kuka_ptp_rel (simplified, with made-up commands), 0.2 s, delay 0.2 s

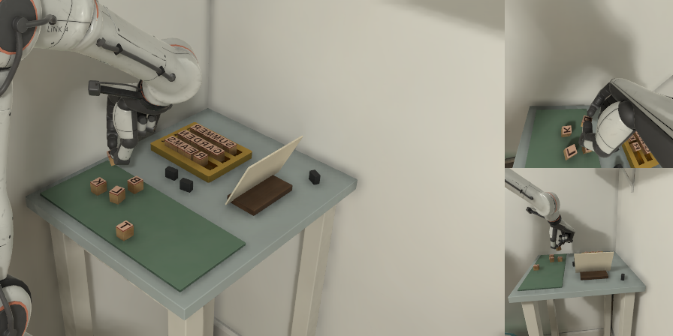R joints -3 9 117 41 54 -93, 548 186 72, -14 20 -97, 66 75 6, 4, tips 24 47 155, 25 83 157, 9 62 94, -14 59 84, -31 58 76. Torso joints 386. Camera -270 -539 769, 74 38 -55, 49 -87 6

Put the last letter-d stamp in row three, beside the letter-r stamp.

PTP_REL {A1 1.32, A2 4.48, A3 -6.35, A4 -8.31, A5 11.62, A6 -10.99}
GRIP(0.0)
SET_index({index_x 0.0, index_y -0.9, index_z 0.1})
SET_middle({middle_x 0.0, middle_y 0.7, middle_z -1.1})
SET_ring({ring_x -0.5, ring_y 0.3, ring_z -1.0})
SET_little({little_x -0.2, little_y 0.6, little_z -0.9})
